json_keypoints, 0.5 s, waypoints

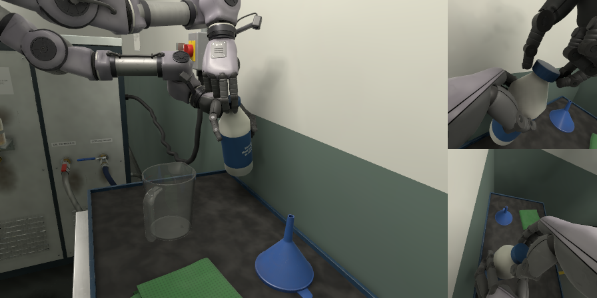R 677 -124 1258, 26 22 -94, -47 -82 -32, 46, tips 15 15 124, 23 76 125, 5 76 125, -11 40 66, -27 38 60. L 698 -106 1175, -4 -73 -68, -95 24 -20, 72, tips 15 -7 125, 25 -96 127, 5 -92 126, -15 -92 122, -37 -92 108. Camera 373 -718 1371, 41 85 -33, 91 -42 4
{"right": {"points": [645.6, -150.7, 1371.1, 692.6, -97.1, 1269.1, 661.9, -151.4, 1247.7], "thumb": [15.0, 15.1, 124.4], "index": [23.1, 76.1, 125.4], "middle": [5.0, 76.1, 125.0], "ring": [-11.3, 40.3, 66.4], "little": [-27.1, 37.7, 59.7]}, "left": {"points": [703.3, -18.8, 1257.0, 654.8, -95.3, 1165.9, 742.1, -117.1, 1184.0], "thumb": [14.6, -6.9, 124.8], "index": [24.9, -95.7, 127.1], "middle": [5.0, -91.6, 125.9], "ring": [-14.8, -91.8, 122.2], "little": [-37.4, -91.5, 108.2]}}

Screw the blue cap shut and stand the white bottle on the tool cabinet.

{"right": {"points": [646.0, -150.9, 1371.6, 691.1, -100.8, 1268.2, 664.4, -148.1, 1249.6], "thumb": [15.2, 16.2, 124.7], "index": [22.3, 68.0, 125.5], "middle": [5.0, 67.6, 125.0], "ring": [-11.3, 40.2, 66.6]}, "left": {"points": [704.0, -18.6, 1258.8, 662.8, -96.7, 1169.0, 735.9, -115.0, 1184.3], "thumb": [19.7, -54.9, 112.9], "index": [26.9, -81.6, 129.1], "middle": [3.0, -75.5, 123.9], "ring": [-14.8, -83.9, 122.3], "little": [-37.9, -91.6, 108.3]}}
